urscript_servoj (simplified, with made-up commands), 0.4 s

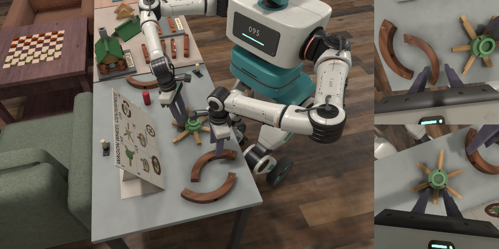R joints 93 35 -104 100 -77 70 -63, 422 -95 64, -14 20 -97, 83 55 0, 45. L joints 91 32 -101 107 -93 79 49, 421 111 62, 1 0 -100, -43 -90 0, 54. Torso joints 222. Base. Camera 852 521 910, -38 -52 -77, -77 64 -5
right: servoj([1.6150, 0.6129, -1.8181, 1.7452, -1.3449, 1.2277, -1.0934])
right: rq_move(166)
left: servoj([1.5847, 0.5650, -1.7623, 1.8665, -1.6196, 1.3865, 0.8583])
left: rq_move(148)
set_torso([0.222])
set_base([0.000, 0.000, 0.0000])

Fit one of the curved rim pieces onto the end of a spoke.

right: servoj([1.6151, 0.6111, -1.8190, 1.7446, -1.3484, 1.2278, -1.0944])
left: servoj([1.5845, 0.5690, -1.7653, 1.8628, -1.6170, 1.3922, 0.8309])
set_base([0.000, 0.000, 0.0003])
